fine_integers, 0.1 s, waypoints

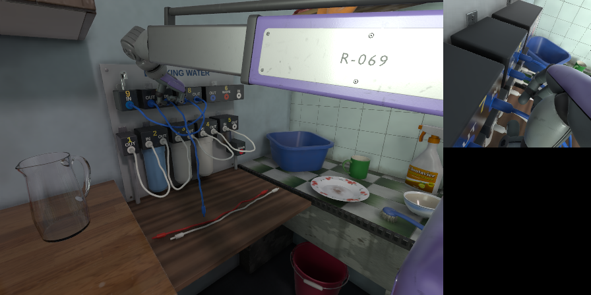R 834 72 385, 41 -1 -91, -2 -100 0, 10, tips 18 27 105, 17 69 105, 7 34 82, -9 31 78, -18 32 67. Base. Camera 128 370 462, 77 -56 -31, -60 -80 -3
83371,7250,38500,30684,-258,6586,966,1767,2683,10469,1735,6885,10525,652,3413,8152,-857,3140,7760,-1759,3201,6726,0,0,0

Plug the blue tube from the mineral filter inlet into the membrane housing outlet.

83289,7314,38664,30640,-424,6699,858,1780,2775,10420,1717,6775,10501,630,3526,8498,-854,3158,7798,-1759,3265,7046,-10,-5,6
